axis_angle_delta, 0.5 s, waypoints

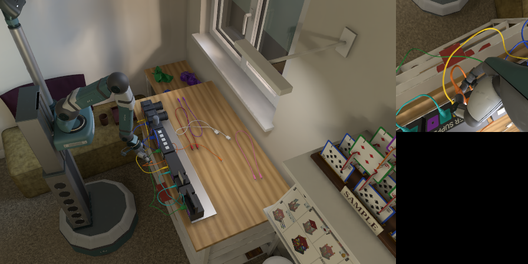R 418 -166 879, 57 -66 -50, 0 60 -80, 1, tips 19 34 107, 20 55 108, 6 45 63. Base. Camera 328 -1234 2351, 21 63 -75, 96 -28 4

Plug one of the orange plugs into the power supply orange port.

position: 4.3 1.0 -4.1; rotation: -0.15 0.20 0.97 4.9; gripper: 0.0; thumb: 0.1 0.9 -0.4; index: 0.1 -0.8 -0.5; middle: 0.0 0.0 0.1
base: 0.0 0.0 0.0
